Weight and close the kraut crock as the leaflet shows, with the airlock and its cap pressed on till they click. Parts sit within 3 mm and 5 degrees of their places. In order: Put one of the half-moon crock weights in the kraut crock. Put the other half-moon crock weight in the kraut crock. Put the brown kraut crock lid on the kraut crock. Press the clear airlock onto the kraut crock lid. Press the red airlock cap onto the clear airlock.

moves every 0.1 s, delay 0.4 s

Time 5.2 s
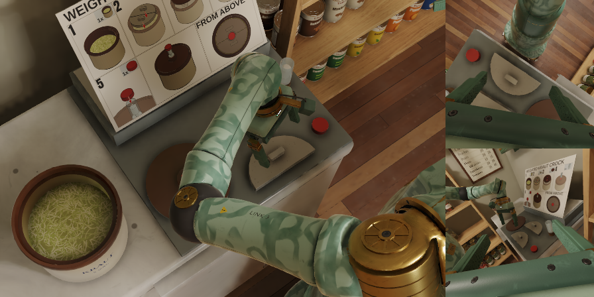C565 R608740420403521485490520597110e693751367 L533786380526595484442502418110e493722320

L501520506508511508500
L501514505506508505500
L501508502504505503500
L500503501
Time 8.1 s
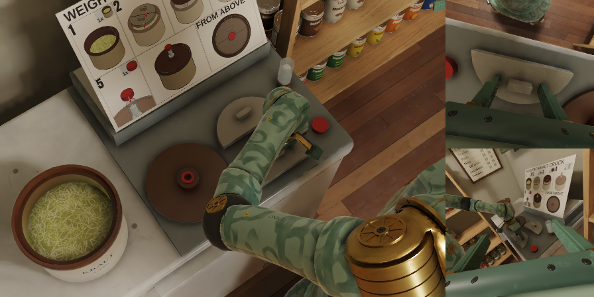C565 R608740420403521485490520597110e693751367 L534813384500600500418500442066e506736321

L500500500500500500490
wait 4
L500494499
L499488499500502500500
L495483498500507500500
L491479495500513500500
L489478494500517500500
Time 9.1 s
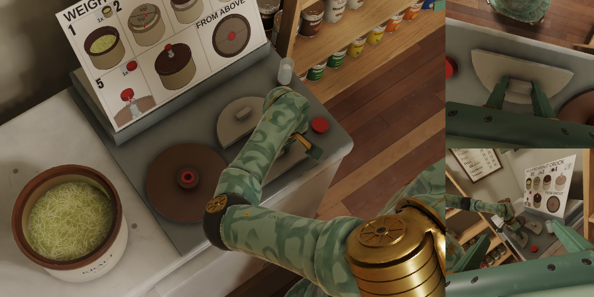C565 R608740420403521485490520597110e693751367 L534813384500600500418500442040e506736321

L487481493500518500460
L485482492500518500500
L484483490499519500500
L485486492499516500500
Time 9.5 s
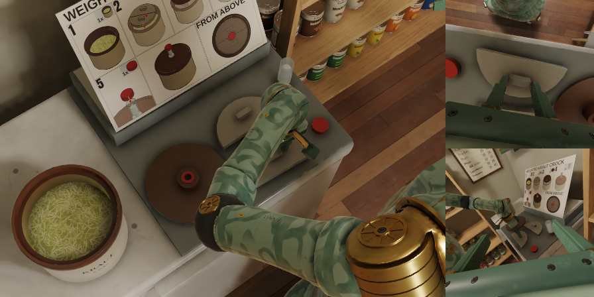C565 R608740420403521485490520597110e693751367 L532806383500600500413500451041e502733320

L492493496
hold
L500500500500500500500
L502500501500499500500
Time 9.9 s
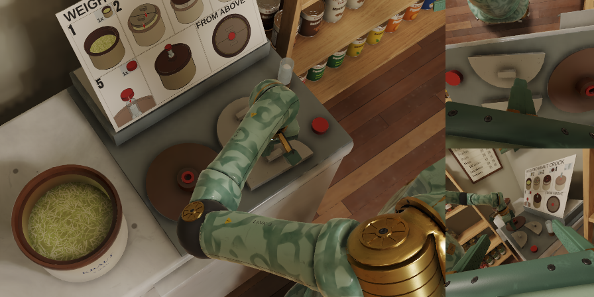C565 R608740420403521485490520597110e693751367 L526798380500600500402500478000e495728315

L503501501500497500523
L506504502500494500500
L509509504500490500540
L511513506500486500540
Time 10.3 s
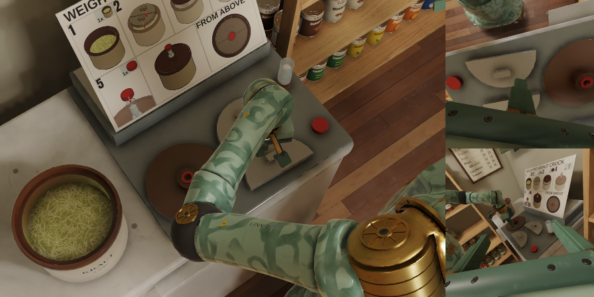C565 R608740420403521485490520597110e693751367 L524796379500600500401500485000e494727314

L512515506500484500517
L513515506500485500500
L511513506500486500500
L509510504500489500500
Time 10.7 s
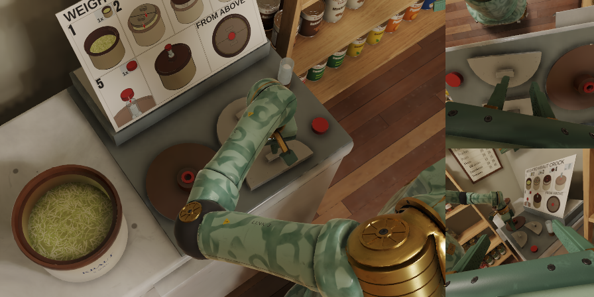C565 R608740420403521485490520597110e693751367 L526798380500600500403500476049e496728316

L506506503501493500500
L503503501
L501501500500499500500
hold
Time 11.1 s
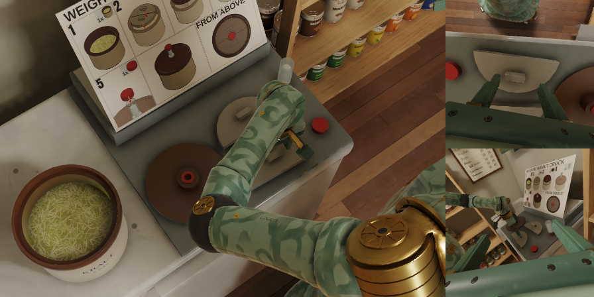C565 R608740420403521485490520597110e693751367 L531805383500600499411500454066e501732320

hold
L499500500
L499505500501500501500
L499511500
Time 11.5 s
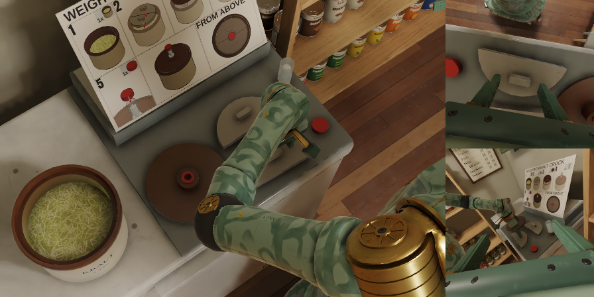C565 R608740420403521485490520597110e693751367 L533807384500600500414500448066e503734320

L500513500
L500511500
L500506500
hold
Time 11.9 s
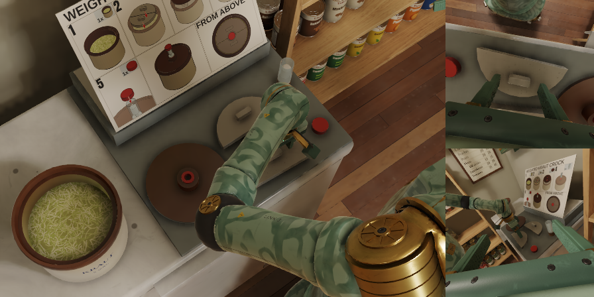C565 R608740420403521485490520597110e693751367 L532809384500600500414500448066e503734320

L500500499
L500500499500500500460
L500500500500500500460
L500500500500500500460
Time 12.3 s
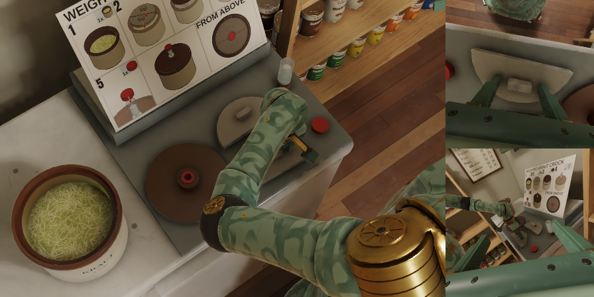C565 R608740420403521485490520597110e693751367 L532812384500600500414500448066e505736320

L500500500500500500490
L500500500500500500490
L500500500500500500490
hold
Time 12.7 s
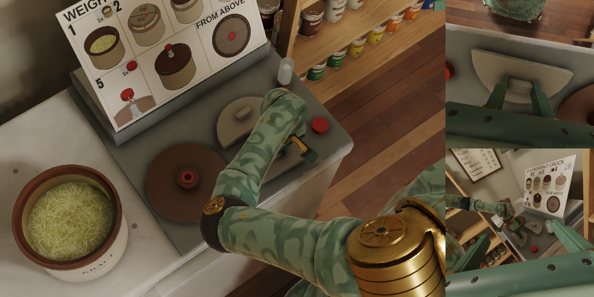C565 R608740420403521485490520597110e693751367 L532813384500600500414500448039e505736320

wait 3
L500494500500501500500
L499488499500502500500
L494483498500507500500
L490479495500513500500
L487478493500517500500
L485478492500519500500
L483479491500519500500
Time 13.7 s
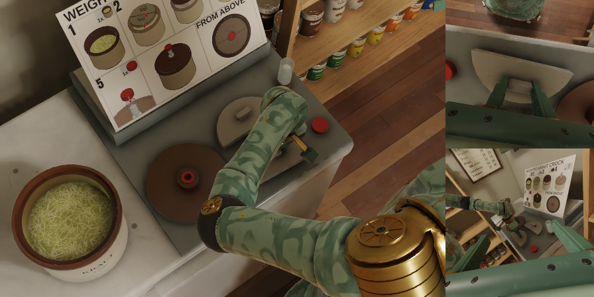C565 R608740420403521485490520597110e693751367 L532810383500600500413500451040e504735320

L482481490500519500500
L482482490500519500500
L482483489500519500500
L481483489500519501500
